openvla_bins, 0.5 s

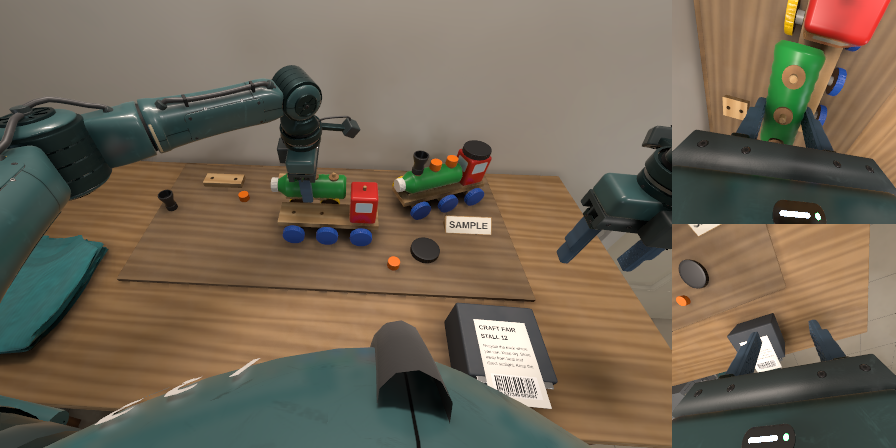R 350 43 410, 1 65 76, 99 13 -12, 67. L -55 -78 628, 2 55 84, -5 84 -55, 49. Base. Head 10 49. Camera 527, 0 -66 -75

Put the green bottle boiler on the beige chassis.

128 128 128 128 128 128 155 129 148 126 127 128 128 107 128 128 128 128 128
